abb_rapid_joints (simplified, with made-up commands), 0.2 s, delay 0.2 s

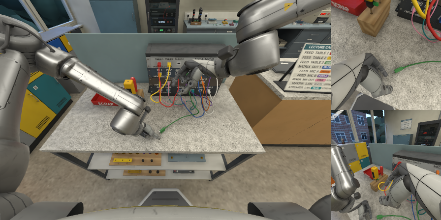R joints 147 64 -138 128 -123 -1 -60, 469 -43 1163, -15 60 -78, 94 34 9, 20, tips 14 25 134, 17 76 135, 7 46 80, -11 44 71. L joints 99 48 -111 132 -127 49 -6, 418 50 895, -11 -67 -73, -65 -51 56, 17, tips 15 -27 134, 16 -73 135, 7 -47 80, -11 -43 71. Torso joints 716. Base. Head 0 48. Camera 134 0 1413, 67 0 -74, 0 -100 0
T_ROB_R: MoveAbsJ [146.5,63.6,-137.5,128.0,-123.1,-1.1,-59.9], v10, fine, tool0;
T_ROB_R: g_MoveTo 19.9;
T_ROB_R: Set_thumb [14.4,25.1,134.1];
T_ROB_R: Set_index [16.5,76.0,135.2];
T_ROB_R: Set_middle [7.2,46.4,79.9];
T_ROB_R: Set_ring [-10.7,43.7,71.2];
T_ROB_L: MoveAbsJ [98.5,47.8,-111.2,131.8,-127.4,49.4,-6.4], v10, fine, tool0;
T_ROB_L: g_MoveTo 16.9;
T_ROB_L: Set_thumb [14.7,-27.0,134.4];
T_ROB_L: Set_index [16.4,-73.5,135.1];
T_ROB_L: Set_middle [6.6,-46.8,80.5];
T_ROB_L: Set_ring [-10.7,-43.3,71.3];
Set_torso [716.1];
Set_base [0.0,0.0,0.0];
Set_head [0.1,47.9];

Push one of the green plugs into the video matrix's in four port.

T_ROB_R: MoveAbsJ [146.5,63.7,-137.6,128.0,-123.1,-1.2,-59.9], v10, fine, tool0;
T_ROB_R: Set_thumb [14.2,25.1,134.1];
T_ROB_R: Set_index [16.6,75.4,135.1];
T_ROB_R: Set_middle [7.1,46.6,79.5];
T_ROB_L: MoveAbsJ [96.1,42.7,-108.4,134.7,-135.5,64.9,3.2], v150, fine, tool0;
T_ROB_L: g_MoveTo 17.1;
T_ROB_L: Set_thumb [14.5,-26.3,134.3];
T_ROB_L: Set_index [16.1,-73.8,135.0];
T_ROB_L: Set_middle [6.5,-46.7,80.5];
T_ROB_L: Set_ring [-10.7,-43.3,71.5];
Set_base [0.0,-0.1,0.0];
Set_head [0.1,47.7];
